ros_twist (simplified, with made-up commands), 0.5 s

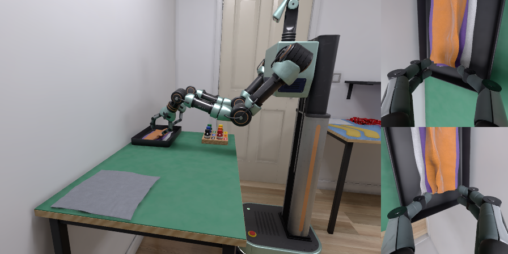R 705 -109 90, 56 22 -80, 82 0 57, 51, tips 0 -35 146, 12 33 147, -12 33 146. L 705 119 90, 55 -22 -81, -83 0 -56, 50, tips 0 34 145, 12 -33 147, -12 -33 147. Base. Camera 343 1191 386, 16 -96 -24, -98 -17 2

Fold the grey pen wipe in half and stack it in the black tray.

right_twist: {linear: {x: -0.014, y: -0.006, z: 0.046}, angular: {x: -0.08, y: 0.33, z: -0.04}}
right_gripper: {position: 0.051}
right_thumb: {thumb_x: 0.000, thumb_y: 0.000, thumb_z: 0.000}
right_index: {index_x: 0.000, index_y: 0.000, index_z: 0.000}
right_middle: {middle_x: 0.000, middle_y: 0.000, middle_z: 0.000}
left_twist: {linear: {x: -0.014, y: 0.006, z: 0.044}, angular: {x: 0.08, y: 0.32, z: 0.04}}
left_gripper: {position: 0.050}
left_thumb: {thumb_x: 0.000, thumb_y: 0.000, thumb_z: 0.000}
left_index: {index_x: 0.000, index_y: 0.000, index_z: 0.000}
left_middle: {middle_x: 0.000, middle_y: 0.000, middle_z: 0.000}
cmd_vel: {linear: {x: 0.000, y: 0.000}, angular: {z: 0.000}}
